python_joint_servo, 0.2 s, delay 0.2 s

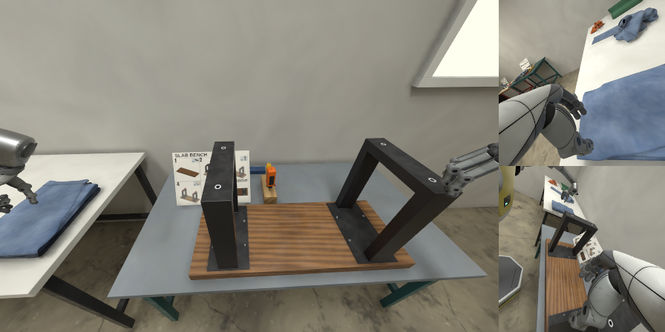R joints 98 132 -92 114 -43 74 124, 336 -455 1181, 0 0 -100, 59 81 0, 68, tips 12 8 134, 24 93 135, 7 93 135, -12 94 131. L joints 79 84 -99 53 -101 85 -76, 535 761 976, 0 0 -100, 47 -88 0, 47, tips 13 -19 134, 26 -82 135, 7 -82 135, -11 -43 71. Torso joints 708. Base. Head -2 37. Camera 140 -3 1420, 79 -3 -61, -4 -100 0
right.servo_j([1.704, 2.311, -1.603, 1.984, -0.755, 1.292, 2.162])
right.gripper.move(0.068)
right.move_thumb(0.012, 0.008, 0.134)
right.move_index(0.024, 0.093, 0.135)
right.move_middle(0.007, 0.093, 0.135)
right.move_ring(-0.012, 0.094, 0.131)
left.servo_j([1.378, 1.475, -1.725, 0.916, -1.767, 1.481, -1.334])
left.gripper.move(0.047)
left.move_thumb(0.013, -0.019, 0.134)
left.move_index(0.026, -0.082, 0.135)
left.move_middle(0.007, -0.082, 0.135)
left.move_ring(-0.011, -0.043, 0.071)
torso.move(0.708)
base.move(0.000, 0.000, 0.000)
head.move(-0.036, 0.652)

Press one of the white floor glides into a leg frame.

right.move_thumb(0.012, 0.009, 0.134)
right.move_index(0.024, 0.092, 0.135)
left.servo_j([1.379, 1.475, -1.725, 0.919, -1.768, 1.481, -1.332])
base.move(0.024, 0.050, -0.253)
